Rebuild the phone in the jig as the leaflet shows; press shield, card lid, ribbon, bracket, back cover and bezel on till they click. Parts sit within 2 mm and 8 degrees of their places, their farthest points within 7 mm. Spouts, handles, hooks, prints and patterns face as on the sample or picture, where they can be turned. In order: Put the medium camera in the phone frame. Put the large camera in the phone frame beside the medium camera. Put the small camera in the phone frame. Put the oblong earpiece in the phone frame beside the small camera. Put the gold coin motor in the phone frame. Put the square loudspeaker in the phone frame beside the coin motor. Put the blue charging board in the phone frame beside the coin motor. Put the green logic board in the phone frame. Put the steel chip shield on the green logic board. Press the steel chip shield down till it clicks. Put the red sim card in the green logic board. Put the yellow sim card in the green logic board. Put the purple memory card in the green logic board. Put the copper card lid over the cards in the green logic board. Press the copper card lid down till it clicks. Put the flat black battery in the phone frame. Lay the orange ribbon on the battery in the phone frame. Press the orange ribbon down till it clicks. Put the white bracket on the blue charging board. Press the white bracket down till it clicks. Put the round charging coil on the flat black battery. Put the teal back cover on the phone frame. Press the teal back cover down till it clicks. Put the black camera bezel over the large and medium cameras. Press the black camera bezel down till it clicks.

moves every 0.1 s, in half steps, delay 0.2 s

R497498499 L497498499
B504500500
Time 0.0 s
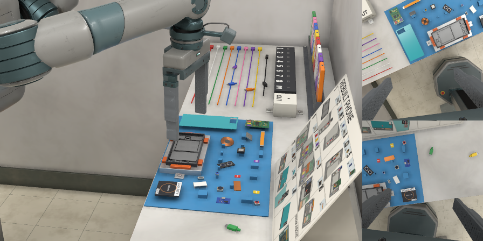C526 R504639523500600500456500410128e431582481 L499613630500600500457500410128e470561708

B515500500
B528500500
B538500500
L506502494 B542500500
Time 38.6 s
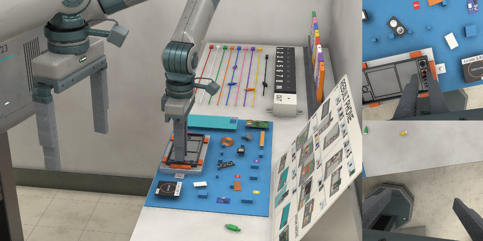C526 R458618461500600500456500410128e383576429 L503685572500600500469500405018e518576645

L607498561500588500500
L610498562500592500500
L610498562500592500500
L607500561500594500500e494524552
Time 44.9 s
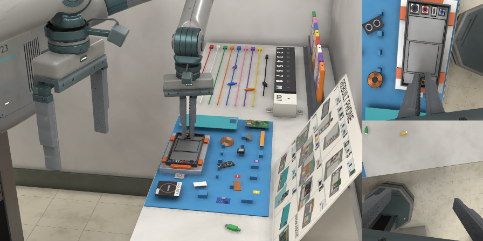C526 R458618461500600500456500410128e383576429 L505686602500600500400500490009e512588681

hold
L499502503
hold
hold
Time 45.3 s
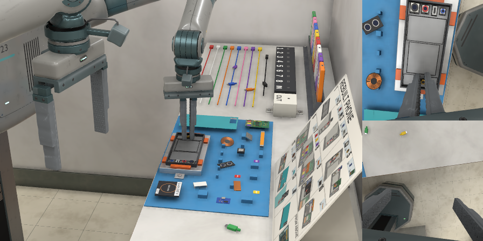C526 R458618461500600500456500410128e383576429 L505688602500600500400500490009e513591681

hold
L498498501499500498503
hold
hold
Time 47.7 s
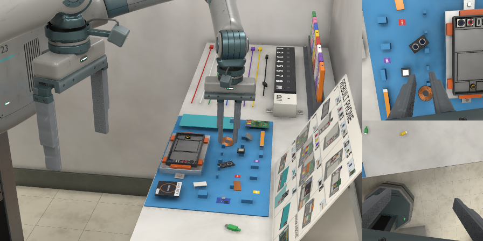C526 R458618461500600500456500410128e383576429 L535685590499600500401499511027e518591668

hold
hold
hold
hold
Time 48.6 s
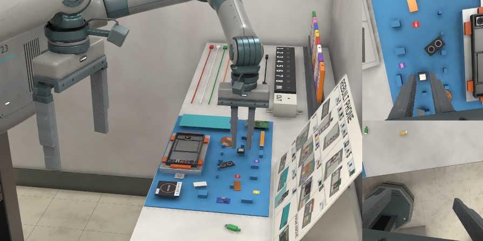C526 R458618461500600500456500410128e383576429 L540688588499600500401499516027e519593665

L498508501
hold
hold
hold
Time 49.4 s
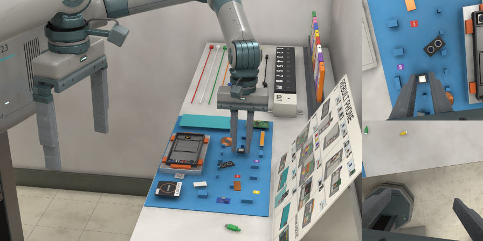C526 R458618461500600500456500410128e383576429 L540690588500600500401500517019e519593665

L498498501500500500492
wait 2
L489492505
L473482510
L440466525
L405454541e478474550
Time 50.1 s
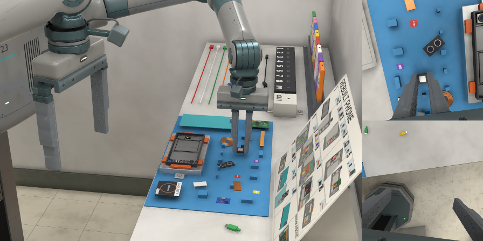C526 R458618461500600500456500410128e383576429 L539689588500600500401500517019e519593666

L375458554e471470562
L357470563501500502500
L351484565
L357492563
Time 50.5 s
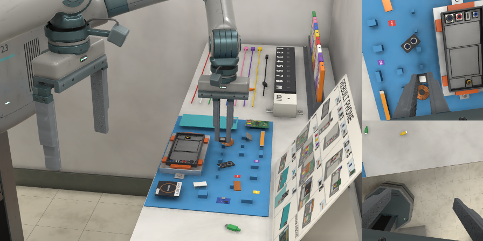C526 R458618461500600500456500410128e383576429 L523683595501600500401501517019e515589676

L383496551
L414498537
L449502521
L473508510
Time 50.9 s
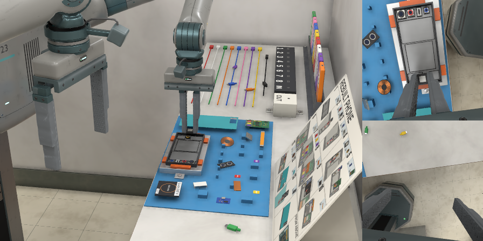C526 R458618461500600500456500410128e383576429 L503682604501600500401501517019e511589684

L489510505
L497508502
L498504501
hold
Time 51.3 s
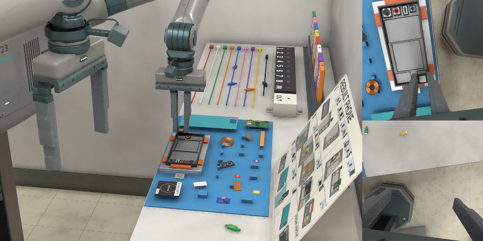C526 R458618461500600500456500410128e383576429 L500684605500600500401500517019e511590685

L498500501
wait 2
L498506501500500500509
L498510501497500499500
L498514501e501504502
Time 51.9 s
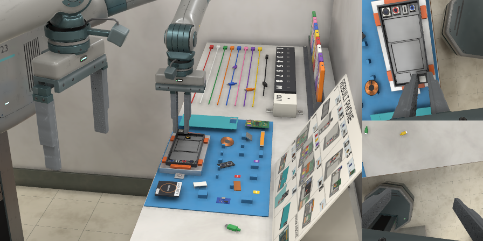C526 R458618461500600500456500410128e383576429 L500684605500600500401500517019e511591685

L498512501
hold
hold
hold
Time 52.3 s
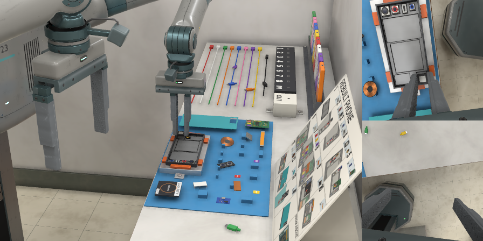C526 R458618461500600500456500410128e383576429 L500686605500600499401500517020e511591685

hold
L498498501500500500510
L498498501500500500503
L498498501500500500497
hold
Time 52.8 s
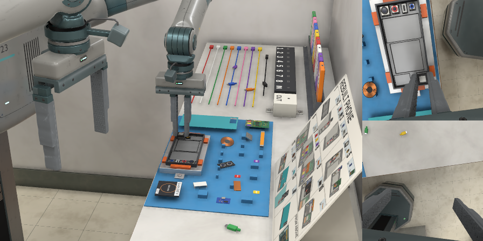C526 R458618461500600500456500410128e383576429 L500686605500600499401500517027e511591685

hold
L498498501500500500497
hold
hold
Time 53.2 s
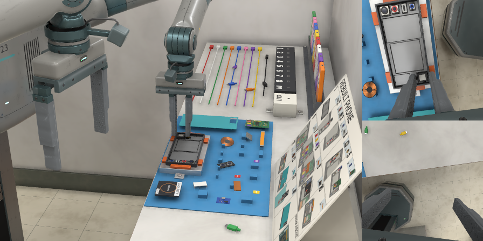C526 R458618461500600500456500410128e383576429 L500686605500600499401500517023e511591685

L500496500502500499500
L500492500
L500490500
L498488501502498499512
hold
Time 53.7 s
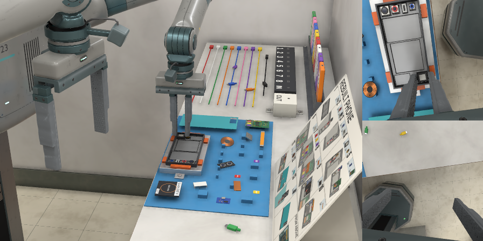C526 R458618461500600500456500410128e383576429 L500686605500600500401500517024e511591685

L498494501500500500500
hold
hold
hold
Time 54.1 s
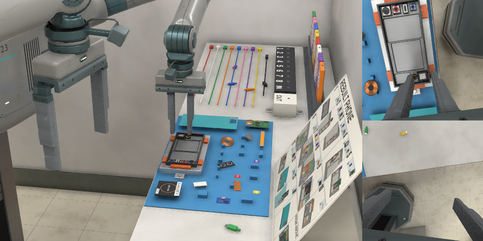C526 R458618461500600500456500410128e383576429 L500685605500600500401500516036e511590685

L497500495500500500464
L497500492
L497500492
hold
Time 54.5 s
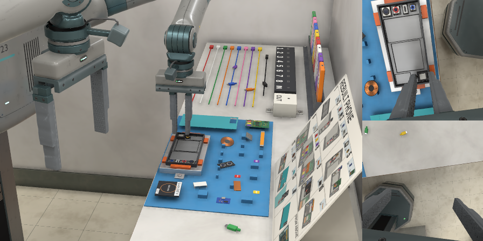C526 R458618461500600500456500410128e383576429 L500685604500600500401500517000e511590684

hold
L497500499
hold
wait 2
L498502501
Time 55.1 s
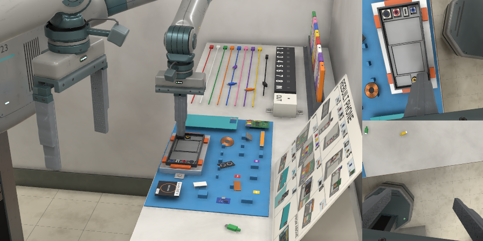C526 R458618461500600500456500410128e383576429 L500685604500600500401500516000e512590683

L498508501
L498510501
L498510501
hold
hold
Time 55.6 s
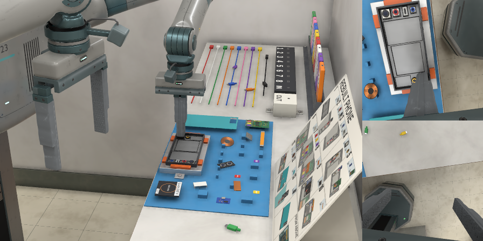C526 R458618461500600500456500410128e383576429 L500686604500600500401500516000e512591683

L499502503
L499502506
hold
L500502507
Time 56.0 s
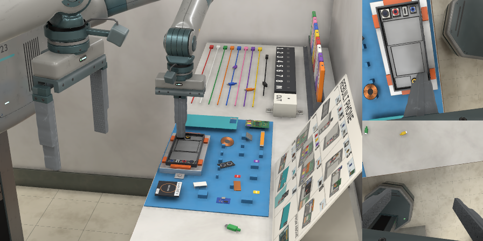C526 R458618461500600500456500410128e383576429 L500686604500600500401500516000e512591683

L500502507
hold
hold
hold
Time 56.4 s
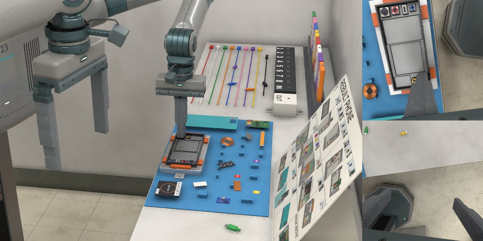C526 R458618461500600500456500410128e383576429 L500687604500600500401500517000e512592684

L498498501
L499496498
L499490498
L499486498
L498486501
L499490506
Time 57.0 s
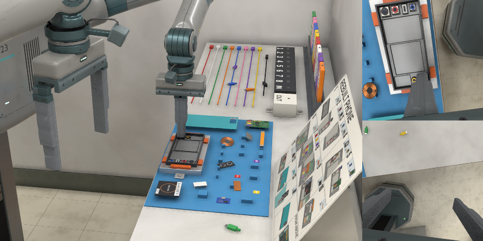C526 R458618461500600500456500410128e383576429 L500686604500600500401500516000e512591684

L497494507
L498496504500500500536
hold
hold
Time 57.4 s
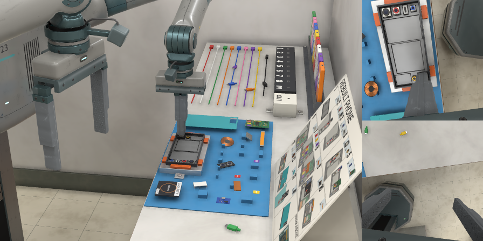C526 R458618461500600500456500410128e383576429 L500685605500600500401500516000e511591685

L498498501
hold
hold
L502492492500500500480
L507486478497500499500
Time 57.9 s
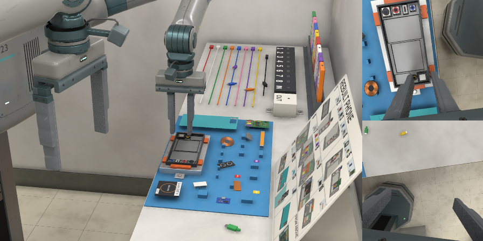C526 R458618461500600500456500410128e383576429 L500685605500600500401500517036e511591685

L517482446496500501500
L528482415493500500500e528482429
L537486385491500501500e536486402
L543492366489500502500e538490394
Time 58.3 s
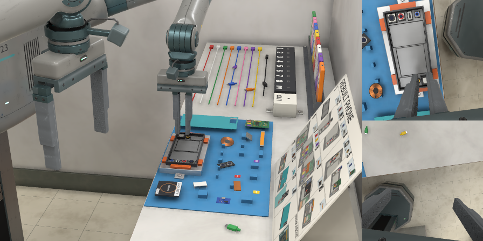C526 R458618461500600500456500410128e383576429 L503683598500600499401500516016e513589679

L545496358487500502500e535502386
L547498357487500502500e531506391
L549498355487500502500e527510389
L549498355487502502500e523514389
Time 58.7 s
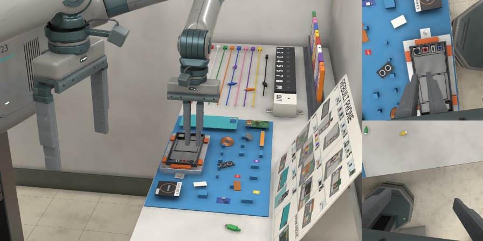C526 R458618461500600500456500410128e383576429 L510682577498600493401500516016e519588662

L549500353486502500500e518518390
L549506355486500500500e515526387
L546514359486500500500e511534390
L543524369487500502500e508544396
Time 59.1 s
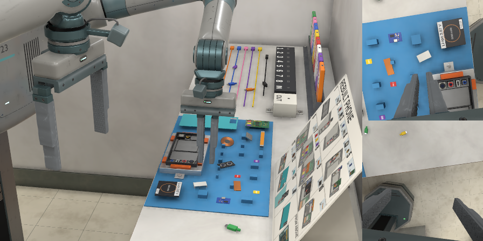C526 R458618461500600500456500410128e383576429 L518682554497599487402499517016e522590644

L536532395488500500500e505544413
L525536426
L514528460
L508518483
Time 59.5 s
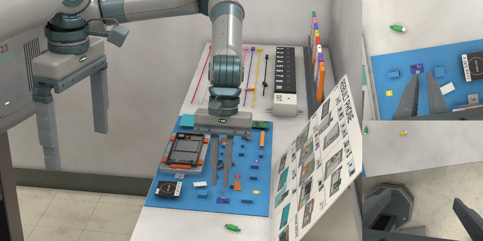C526 R458618461500600500456500410128e383576429 L524687535496598481402499517016e523596630

hold
L501504502
hold
hold
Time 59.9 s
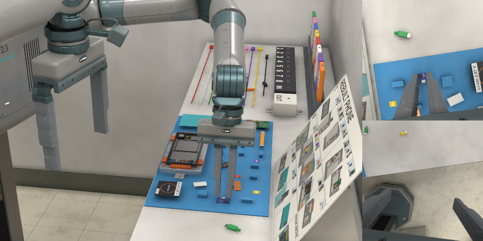C526 R458618461500600500456500410128e383576429 L525689533496598480401500517016e523598628

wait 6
L499502503
L498508504
L498512504
L498512504
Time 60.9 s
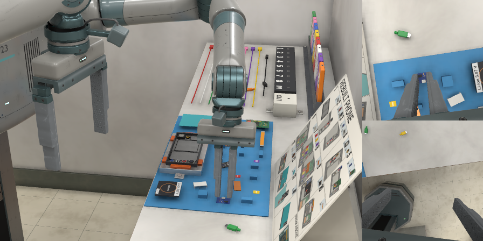C526 R458618461500600500456500410128e383576429 L525690533496598480401500517016e523598628

L499510503
hold
hold
hold
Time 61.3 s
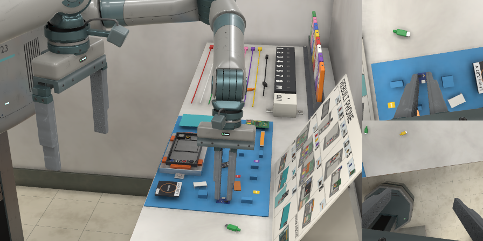C526 R458618461500600500456500410128e383576429 L525692533496598480401500517016e523599628

L498500501500498500492
hold
hold
hold
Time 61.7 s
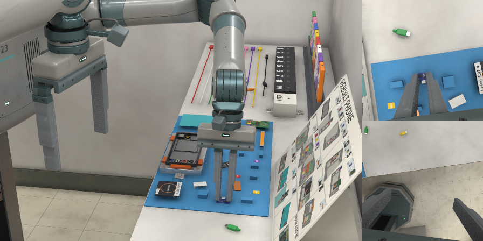C526 R458618461500600500456500410128e383576429 L525692533496598480401500517008e523599628

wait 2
L495490515
L492480532
L487462568
L478446605e497464600
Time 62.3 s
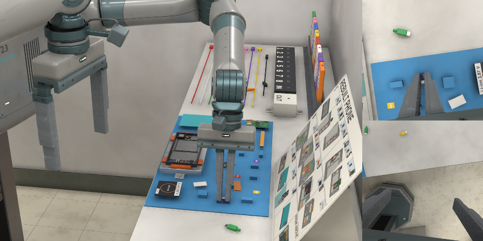C526 R458618461500600500456500410128e383576429 L524692534497598480401500516008e523599629

L473442637e491462635
L468448655e482462651
L465464662500502500500
L466480663
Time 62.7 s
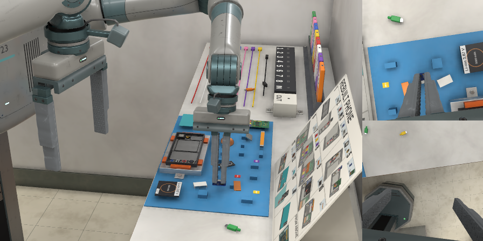C526 R458618461500600500456500410128e383576429 L522684550497598480401500516008e522593648

L465492665
L466498666
L465498665e436518662
L466498656e428516653
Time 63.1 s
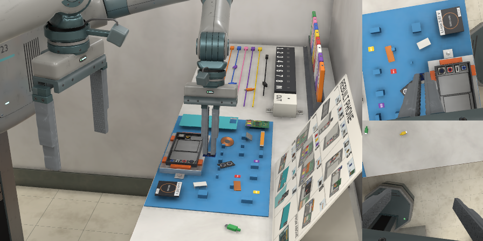C526 R458618461500600500456500410128e383576429 L517681575497598479401501517008e516593674

L472498629
L477502596501500502500
L485508558
L493514529
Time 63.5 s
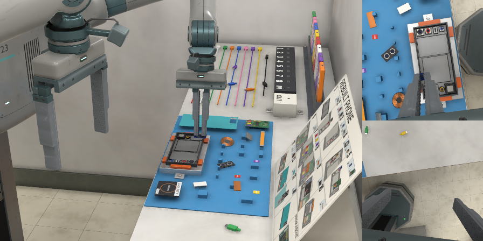C526 R458618461500600500456500410128e383576429 L512681598497598479401501517008e505595696

L497516509
L498512504
L498508501
hold
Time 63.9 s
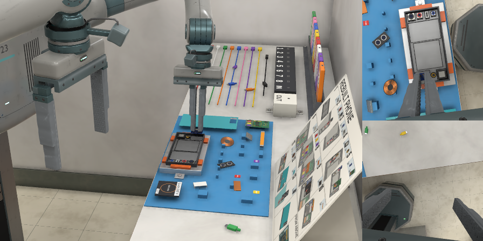C526 R458618461500600500456500410128e383576429 L511683603497598480401500517008e503597699

hold
hold
hold
hold
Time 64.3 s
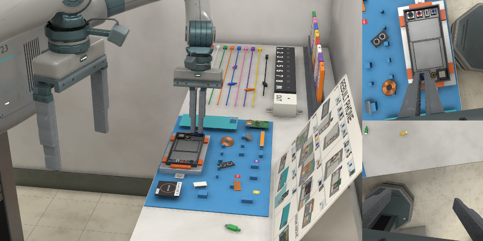C526 R458618461500600500456500410128e383576429 L511684603497598480401500517008e503598699

hold
L497498499
L498498497
hold
hold
L498498501
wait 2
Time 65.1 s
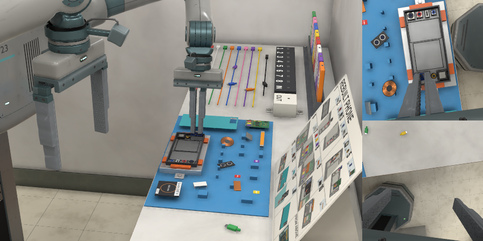C526 R458618461500600500456500410128e383576429 L511684603497598480401500517008e504597699

L498504501
L498508501
L498512501
L498512501
L497510499
hold
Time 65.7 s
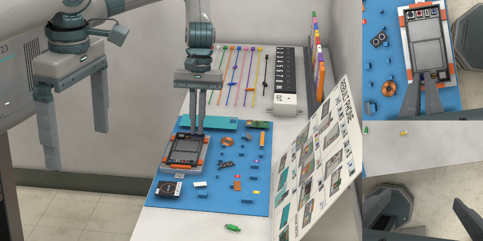C526 R458618461500600500456500410128e383576429 L511685603497598480401500517008e504598699

hold
L498500501
hold
hold
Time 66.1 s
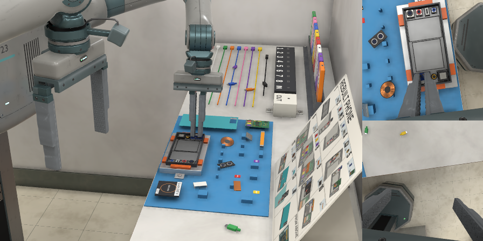C526 R458618461500600500456500410128e383576429 L511687603497598480401500517008e504599698

hold
hold
hold
L498498501500500500503
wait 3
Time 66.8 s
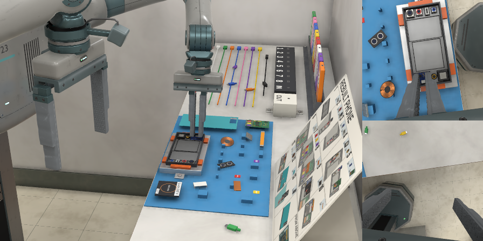C526 R458618461500600500456500410128e383576429 L511686603496598480401500517011e504599699

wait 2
L498492501
L502484503500496500500
L517478511502482499500
L533478521504464499528
L558482534509440499500e494490506
L577490545510422501500e495488503
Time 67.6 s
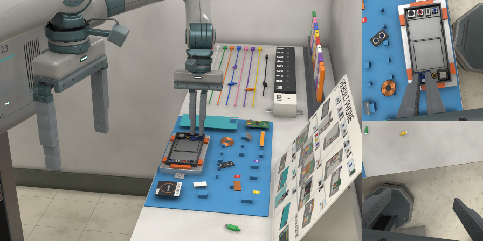C526 R458618461500600500456500410128e383576429 L512684604498598480401500512011e503598700

L590494553513410501500
L595498557512404504500
L595498557513402506500
L595498557512402507500
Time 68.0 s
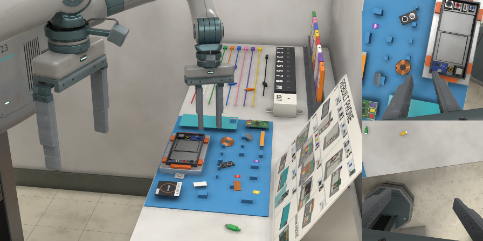C526 R458618461500600500456500410128e383576429 L524683611504599486404500471039e502597701

L595498557512402507500e513490480
L595498557510404508500
L597500556508404509500
L590504553508408509500
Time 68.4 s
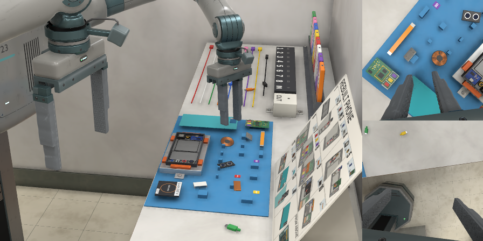C526 R458618461500600500456500410128e383576429 L539683620505600495432499426039e503596699

L575514544504424507500
L554520531503446505500
L529520519501468502500
L514516510
